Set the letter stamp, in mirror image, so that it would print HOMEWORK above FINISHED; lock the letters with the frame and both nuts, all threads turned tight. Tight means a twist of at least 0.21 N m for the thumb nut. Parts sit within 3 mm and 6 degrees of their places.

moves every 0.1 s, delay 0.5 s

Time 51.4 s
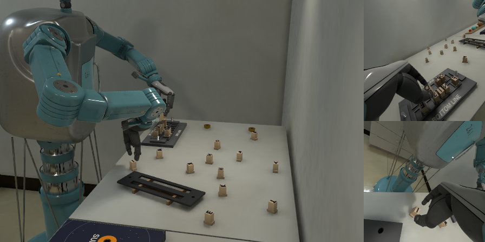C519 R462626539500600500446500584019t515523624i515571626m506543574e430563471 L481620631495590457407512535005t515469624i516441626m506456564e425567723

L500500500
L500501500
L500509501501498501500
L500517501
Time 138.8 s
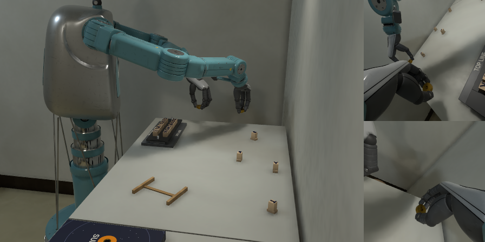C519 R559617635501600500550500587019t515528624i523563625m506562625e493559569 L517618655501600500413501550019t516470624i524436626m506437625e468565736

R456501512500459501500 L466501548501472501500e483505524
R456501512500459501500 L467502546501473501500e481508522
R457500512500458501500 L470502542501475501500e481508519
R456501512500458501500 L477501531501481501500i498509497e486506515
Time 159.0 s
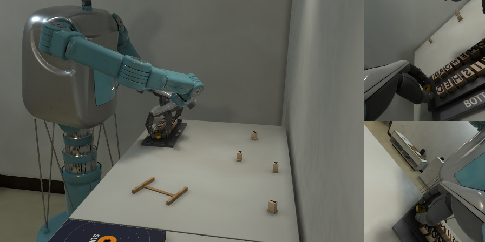C519 R478630594489599500401489505022t514528625i524565625m507565626e463563549 L489630648512599499402512513021t516472625i523437626m506435626e454602723

R498500499501538500500t503516495i499490497m500491497 L503499501499538500500t500483495i499507498m499508497
R499500499500537500500t503516495i499491497m500492497e471493476 L504499501499537500500
R499500499500537500500t503514496i499492498m500493498 L504499500500536500500t499483495
R499500499500536500500t503512497 L504499499500536500500t497485495
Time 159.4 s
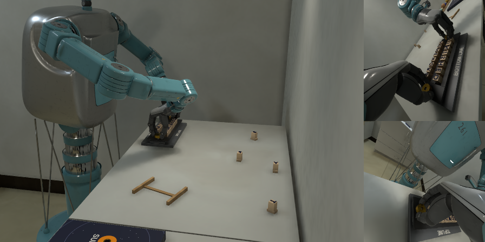C519 R478630593493599508435489575019t514530624i523565625m506564625e450564530 L488630648507599492441511580019t516471624i524438625m507435625e461581744

R498500500500535500500i498493498m500494498 L503499498500536500500
R498500500501533500500t503511497e480500489 L503499498500535500500t496486496m501505498
R498501501501532500500t503511497i499493498e476516494 L503498497500534500500t496487496i499506498
R498501502500534500500t503510497e470533500 L503498497500535500500
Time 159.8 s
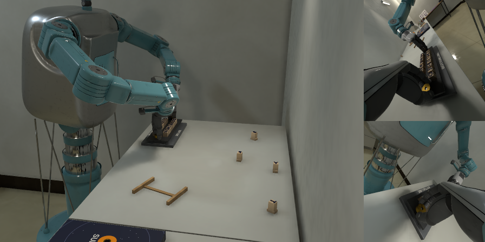C519 R478630593498599511487489599019t514531624i524565625m506564625e437563518 L489630649501599489495511599018t518470624i524438625m506436624e470568745

R498500501500538500500i499494498m500495498 L503498497500539500500t496487496
R498501501500541500500 L503499496499542500500
R499501501500546500500 L502499496500547500500e521497448
R500500501500552499500t504512497i499493499m500494498 L502499495500553499500e520494442
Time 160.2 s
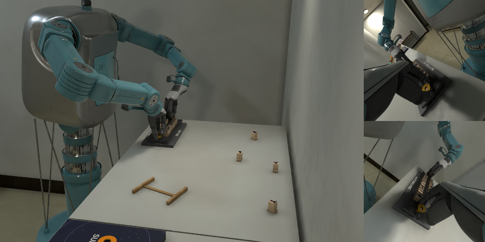C519 R478630593504599510537489592020t514530624i524565625m506564625e428561512 L489630649495599489544512589018t518470624i524438625m506436625e477568737

R500500501500556499500t504514496i499492498 L501499495500556500500i499505499e515493440
R501500502500557499500m500494498 L500498495500556500500e510492443
R501500502499550500500t502514496i499493498 L500498494500550500500t496488496e507486452
R500500501499540500500t502514496m500496498e509532553 L499499495500541500500e506479462
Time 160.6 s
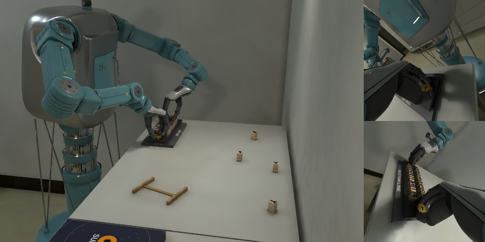C519 R478630593508599507579490560020t514530624i524565625m506564625e418574513 L489630649490599493584512552018t517470624i524438625m507436625e485569722

R500500501499525500500 L499499496500525500500e504483476
L499498496500510500500t495489497
hold
hold
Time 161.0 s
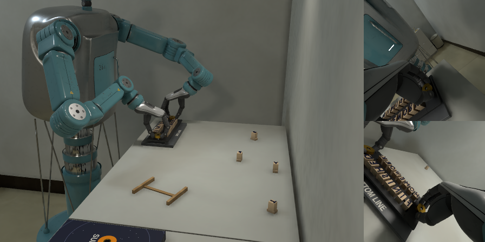C519 R478630594511599499598489486019t515529624i524564625m507563625e418595530 L490630649488599502597512477019t517470624i524437625m507435625e491567699

R500498500500496500500t502508498i499497499m500497499 L499497497500497500500t498493498i499504499m500504499
R500497500500490500500t500501500i500499500m500499500 L499496497500490500500t500499500i500501500m500501500
R500494499500475499500t500499500i500501500m500501500 L499493497500475500500t501501500i500499500m500499500
R500491499500460499500t499499500i500501500m500502500 L499490498499460500500t500502500i500498500e501499533
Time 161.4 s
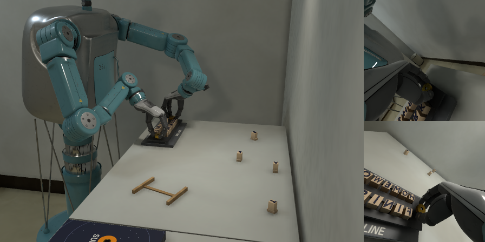C519 R478630594510599495586489450020t514529624i524564625m507563625e420604545 L490630649490599507580512442019t516470624i525437625m507435625e493561689

R500493498500451500500t500499500i500502500m500503500 L500492500499450500500t500502499i500498499m500498499e498499546
R500497499500446500500t500498500m500503500 L500496502500446501500t500502500i500496500e494502554
R499499499501444501500i500502500 L500499502500444501500t499502500e488503559
R498500499501445501500 L500500502500445501500i499498500
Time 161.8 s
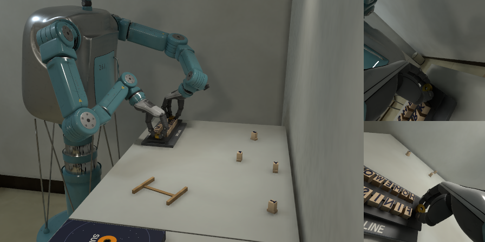C519 R478630594510599495589489456021t515529624i524565625m507564625e420603543 L490630649490599507584512447020t516470624i525437625m507434626e493561691

R500499498502453500500i500501500m500501500 L500499502499452501500t499501500i499499500
R502499498502460500500 L499499501499459500500e482496542
R503499498501464500500m500501500 L499500501500463500500
R503499498501465500500 L499500501500464500500
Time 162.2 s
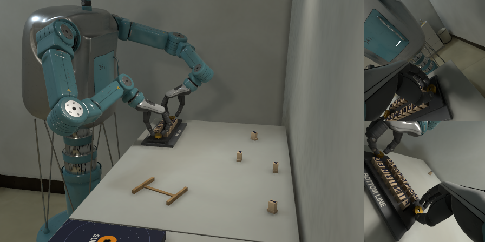C519 R478627593512599502597488521025t514527624i524567625m507566625e416587521 L490627648488599498599512511024t516473624i525434625m507432625e492561708

R502500499500465500500 L499501501499464500500e485489527
R501500500500464500500 L499501501499464500500
R500500501501466500500 L499500500499466500500
R501499501501469500500 L498499499499470501500e487503515
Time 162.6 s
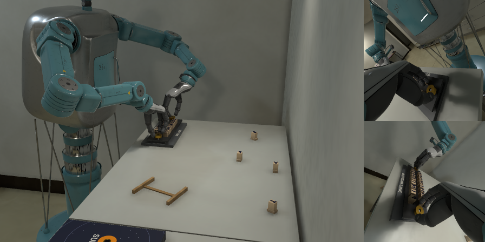C519 R477627593507599509560489579027t515526624i524568625m507568625e420569511 L490627648492599491567512573027t515474624i524432625m507432625e484561730

R501499501501471500500 L498499499499472501500e482519514
R501499501500471500500 L499500500500471500500e477531512
R501500500500467500500 L500500500500466499500
R501500500500462500500 L500500500500461499500
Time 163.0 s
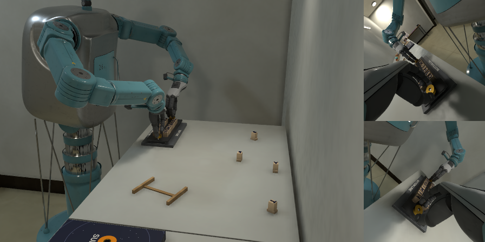C519 R478627593502599511513488599028t515525624i524568625m507568625e429565514 L490627649498599488520512597027t515474624i524432625m507432625e478557741

R501500501499458500500e536498534 L501500499500456499500
R501500501499452500500 L501500498500450499500
R501502501499447500500 L501500498499445499500
R500505502500445500500e532493548 L500503498499444499500e493553444
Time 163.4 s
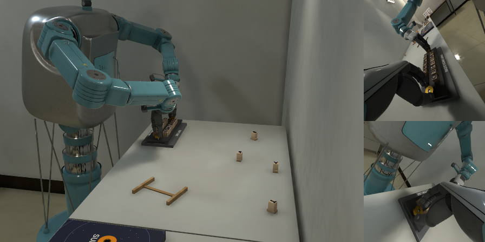C519 R478627593496599512469487594028t515525624i524568625m507568625e439567521 L489627649503599488478513597027t515474624i524432625m507432625e471563747

R500506502500449500500e528484543 L499506499500448499500
R500505501499462500500e520482531 L499505499501462499500
R500504500499475499500e512487520 L499504498502474500500
R500504500499480499500e507494514 L500504496501481500500e477525468
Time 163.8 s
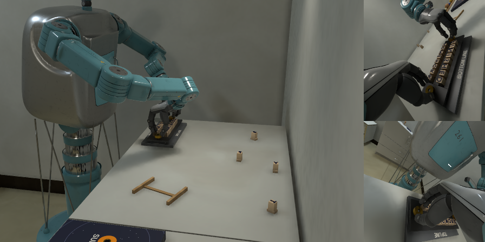C519 R478626593489599508420487558028t515525624i524568625m507568625e453567535 L489627648510599492425513565027t515474624i524432625m507432625e464580742

R500503500500486500500e504498510 L500503498501486500500e465528475
R500502501500494500500 L499503501
hold
R500500500 L500500500
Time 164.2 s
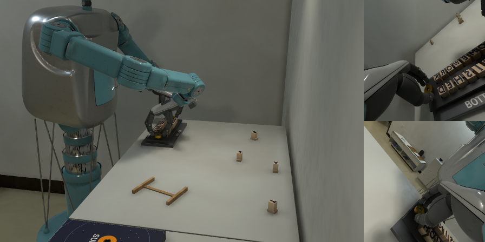C519 R478628594486599499401486492028t515525624i524568625m507568625e464562552 L489628649514599499401514499027t515474624i524432625m507432625e461598721

Rt501501500 Lt500501500
R499500500500502500500t501505500i500495500m500496500 L500500500500502500500t500496500i500505500m499504500
R499500499500506501500 L500501500500506500500
R499500499500519501500t500502500m500496500 L500501501500519500500i500505500m499504501
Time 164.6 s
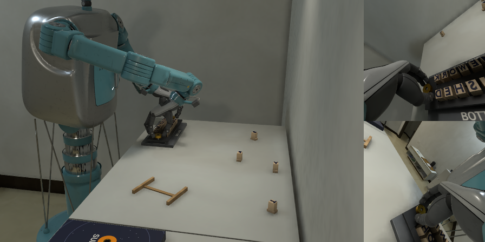C519 R478629594487599496405487472028t515525624i524568625m507568625e466560557 L489629648513599503403514478027t515474624i524432625m507432625e452607711

R500501498500535500500t501506499i500499500m500499500 L500500501500535500500t500501500i500500499m500499500
R500501498500547500500t502514496i499496498m499496498e483504464 L500500502500547500500t500489497i499505498m500504498
R500500498500553500500t503521494i499493498m499493497 L501501502500554500500t501479493i498509497m500509496
R499500499500555500500t502517495i499494498 L501501502500557500500t501475491i498511497m500511495
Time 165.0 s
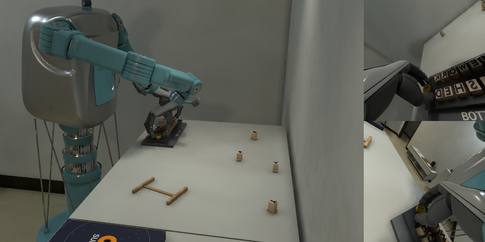C519 R478629594487599496405487473026t515526624i524567625m507568625e466560556 L489629648514599503403514480026t515474624i524433625m507432625e452607711

R499500499501555500500i499493498m500492497e463502450 L501501502500557501500t500475491m500511496e521441544
R499499499501550500500t501513496i499495498m500493497 L502500502499551501500i499510497
R499499499501542500500t501510498i499496499m500494498 L503499502498542501500t500477492
R500499499501536500500t501511497 L503500501499536500500t500479493i499508498m499510497
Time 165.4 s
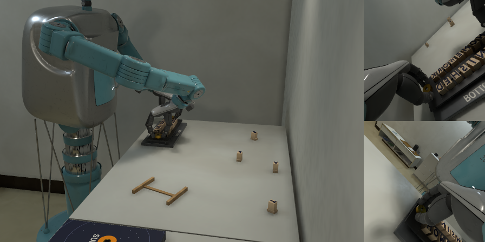C519 R478630593487599502403486518021t515529624i524563625m507566625e462562547 L489630648514599497404514524022t517472624i524436625m506434625e454599728

R500500499501533500500t502510497e474494477 L504500500499534500500t500482494i499507498m499509497
R500500499500533500500t501509498 L504500500500534500500t499484495i499506498m499508497
R500500499500533500500 L505500500500533500500t499485495i499505498m500507497
R500500499500532500500t501510497i499494498e482486485 L504500499500533500500t498487496m500506497
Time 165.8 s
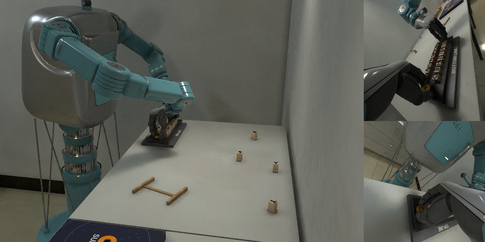C519 R478630593492599511444487581019t515530624i524563625m506565625e448563527 L488630648507599489451513586018t517470623i523438624m507436624e462576746

R500500499500530500500t501511497m499493497 L504500498499531500500i499505499m500506498e513509479
R500500499500528500500e488493492 L504499498499529500500
R499500500500526500500t501510497e482509494 L503499497499528500500t497485495i499507498m500507497
R499500500500526500500t501511497m500492497e476524497 L503499497500528500500
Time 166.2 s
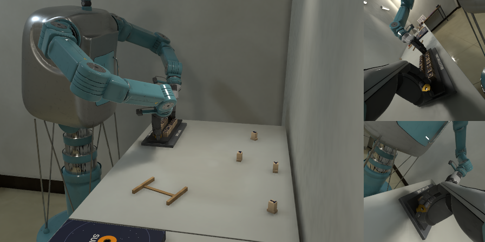C519 R478630593499599513491487599020t515530624i524564625m507566625e436561517 L489630649500599487500513599018t517470624i524438625m506436625e471565745

R500500500500529500500e472534500 L503499497500530500500
R500501499499534500500 L503499496500534499500t497484495
R500501499499537499500 L503499496500538499500m499508497
R500501500499544499500 L502499495500544500500
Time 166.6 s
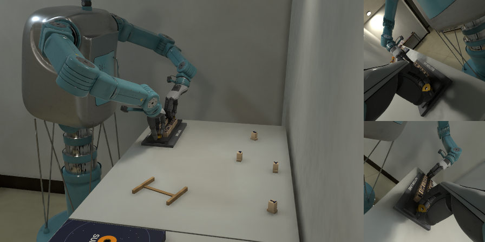C519 R477630593504599513535487593020t515530624i524564625m506566625e430557511 L489630649494599487543514589019t517470623i524437625m506435625e477567738

R501500500499551499500 L502500495500551500500e517496442
R501500499499556499500 L501499494499556500500t496484495e514493439
R501500499499557499500 L500499494500557500500e509490441
R501500499499551500500t500509498i499496499m500494498 L499499494500551500500e507483450
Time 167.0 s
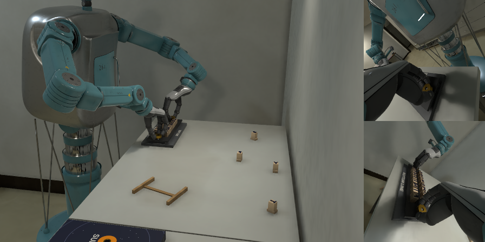C519 R477630594509599510570487570019t514531624i524563625m506566625e419569511 L489630649489599491577514562019t517470623i524437625m507435624e484568726

R500500499499542500500t499508498m500495498 L499499495500542500500e504482462
R499500499499526500500 L499499495500527500500e501489476
R499500499499511500500 L499499496500512500500
Rt499510497
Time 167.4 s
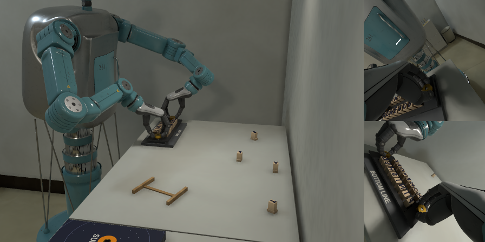C519 R477630594513599501599486508019t515530624i524563625m506566625e417589523 L490630649486599500599514496018t517470623i524437625m506435624e491567704

Rt499511497i499495499m499494498
R499500498 Lt497487496i499507498m500508497
R499499498500496500500t500505499i500498499m500497499 L498498497500498500500t499494499i499503500m500504499
R499498498500492500500t500499500i500501500m501500500 L498497497500493500500t500501500i500499500m500499500
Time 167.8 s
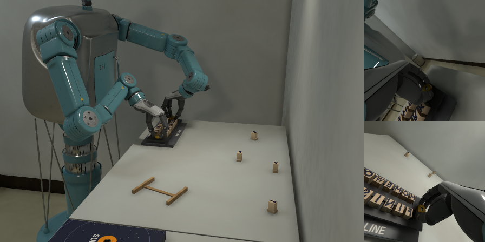C519 R478630594512599494586486450020t516529624i524564625m507565625e422603544 L490630649488599509579514441018t516470623i524437625m506435625e493562688

R499495497499479500500t500499500m501501500 L499494497500480500500
R499491497499463500500t499498500i500502500m500502500e494471453 L499491498500464500500t500501500i500498500m500498500
R499492498500451500500t499499500i500502500m500503500e489457440 L500492501500452500500t500501500
R499496499500445501500t499499500i500502500m500502500e485447440 L501496502500446500500i500497500m500499500e496502554
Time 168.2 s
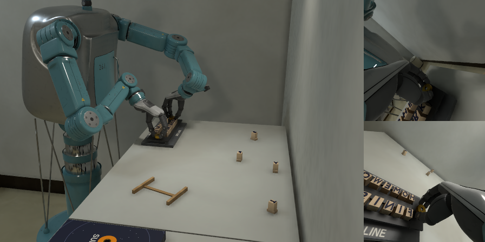C519 R478630594512599493584486448020t516530624i524563625m506565625e422603545 L490630649489599509578514439018t516469623i524437625m506435625e493561688

R498499499500444501500t499498500i500502500m500501500e487444450 L500498503500444501500t500502500e491501559
R498500499501444500500 L499499502499445501500t499502500m500499500
R499499499502451500500 L500500502499451501500t499502500i499499500
R501497498502461500500i500501500 L500500502499460500500
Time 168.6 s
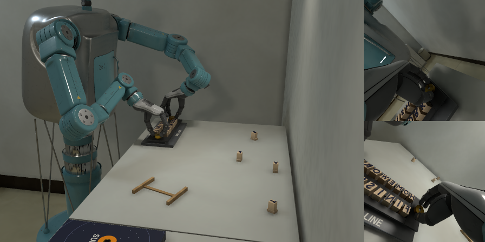C519 R478628593514599496596485475024t517527625i524565625m507566625e420597534 L490628648487599505592514464021t516471624i524435625m506433625e493562694

R501498498502466500500 L499500501499466500500e484496535
R502498498501468500500 L499500500499469500500t500501501i500499500
R503499498501470500500 L499500501500469500500
R502499499501470500500 L499500501500469500500
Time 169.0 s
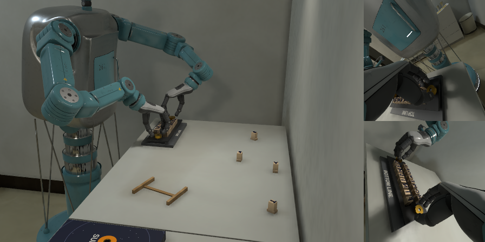C519 R477627593512599505585487551027t516525625i524567625m507568625e417576514 L490627648487599494590514541025t516473624i524433625m506432625e489563718

R502499500501469500500e516507510 L499500501500469500500
R501499501501469500500 L499500501499469500500
R500499501501470500500 L498500500499470500500
R501499501501471499500 L497500499499471501500e485510513
